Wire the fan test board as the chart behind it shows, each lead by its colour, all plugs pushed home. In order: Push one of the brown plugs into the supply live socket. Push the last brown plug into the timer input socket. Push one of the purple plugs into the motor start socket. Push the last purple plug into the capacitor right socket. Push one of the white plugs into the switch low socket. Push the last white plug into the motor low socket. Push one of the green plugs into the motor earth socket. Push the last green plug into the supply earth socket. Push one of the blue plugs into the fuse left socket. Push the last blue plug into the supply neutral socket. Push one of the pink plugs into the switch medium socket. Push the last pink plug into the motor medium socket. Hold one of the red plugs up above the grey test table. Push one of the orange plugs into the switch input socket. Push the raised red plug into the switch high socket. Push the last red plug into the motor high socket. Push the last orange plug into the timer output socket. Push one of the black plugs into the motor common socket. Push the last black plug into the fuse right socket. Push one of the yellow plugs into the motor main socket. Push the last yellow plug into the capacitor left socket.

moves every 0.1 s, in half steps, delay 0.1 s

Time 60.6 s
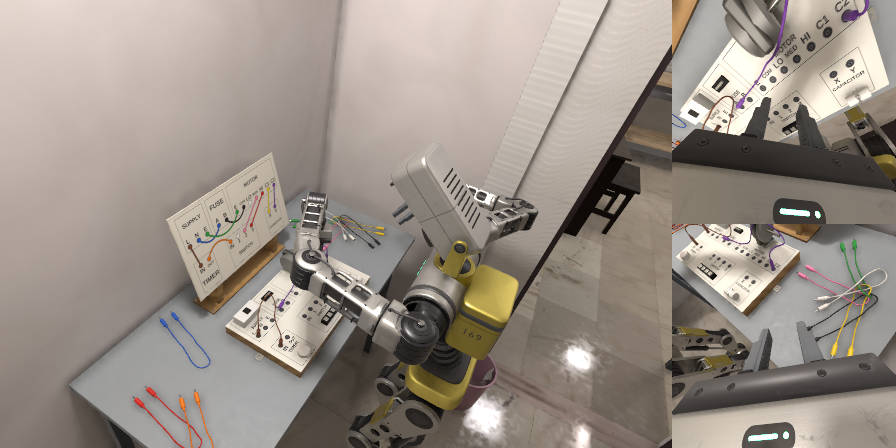C539 R586738552429566474465500594036e684698524 L505742486499596473600501499036e508684429

L433500414447546507500e510482510
L436506423453542510500e509474509
L445518435460536511500e506484503
L461540455473524508500e503512505
L476560474482514505500e504534507
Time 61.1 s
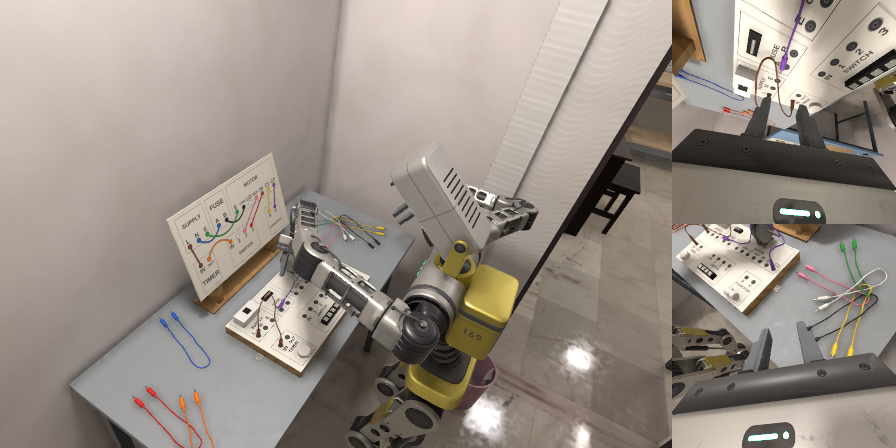C539 R587738552429566474465500594036e684698524 L491745468480580443594500467036e509682430

L489568488492508502500e504540507
L496566497e505538509
L500548500501500502500
L500530500
L500514500
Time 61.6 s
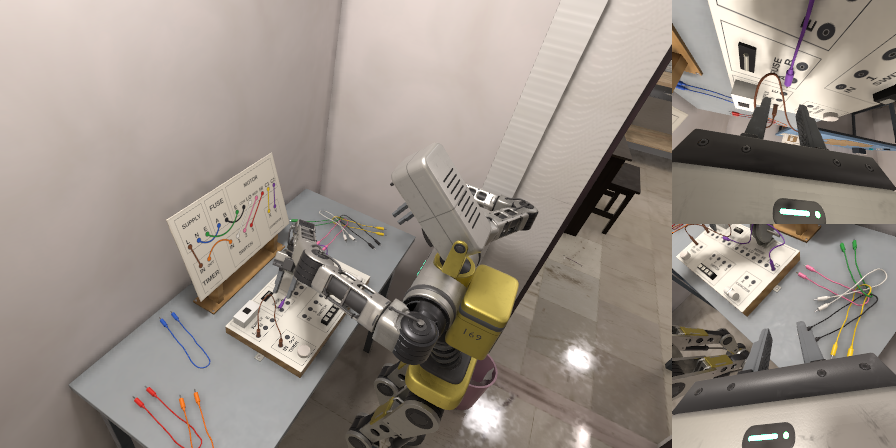C539 R587738552429566474465500594036e684698524 L489761466476577440593500463036e511691432

L500506500
hold
hold
L500512500500494500485
L500524500502490499500
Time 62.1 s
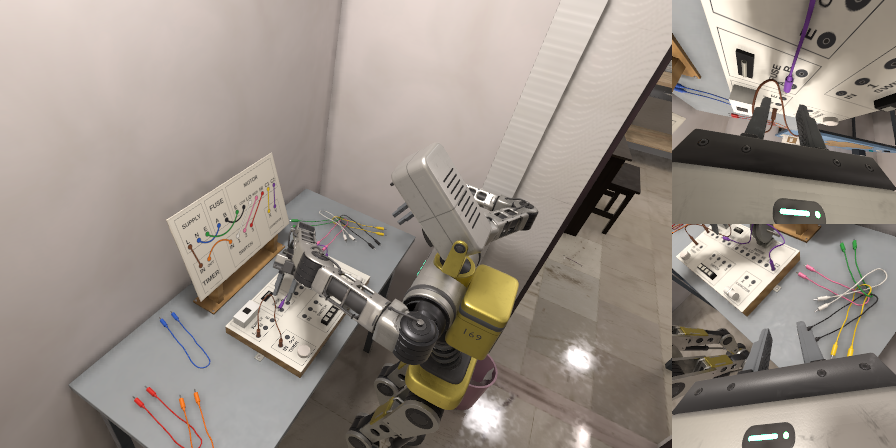C539 R587738552429566474465500594036e684698524 L489761466476577440593500463034e511692433

L503534501502490499500
L503536501502492499500
L500530500
L500520500500498500500
L500510500
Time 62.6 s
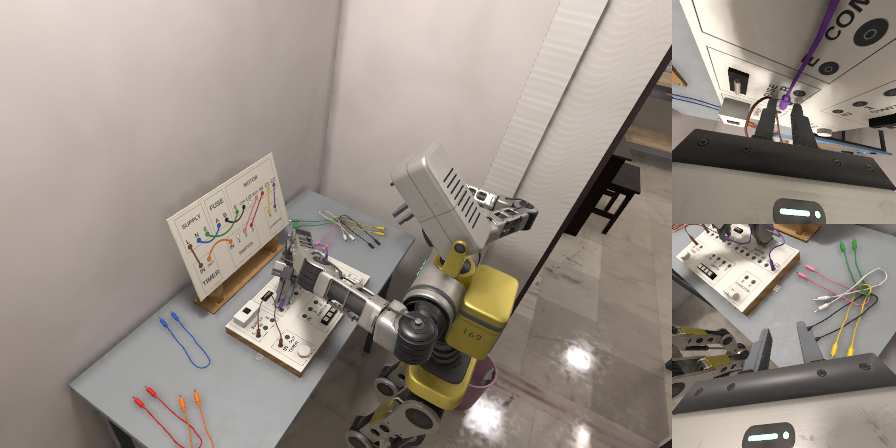C539 R586738552429566474465500594036e684698524 L489770466481577440595500470021e513698434

hold
hold
L500500500500500500479
hold
hold
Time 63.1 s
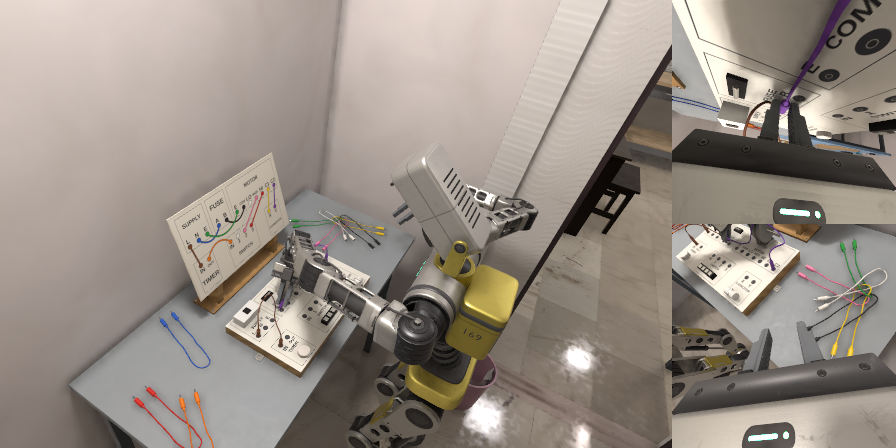C539 R587738552429566474465500594036e684698524 L489770466481577440595500470011e513699434

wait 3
L500494500
L500484500
L500468500502500499500
L504456503504498500500
L512452509511492499500e485460486
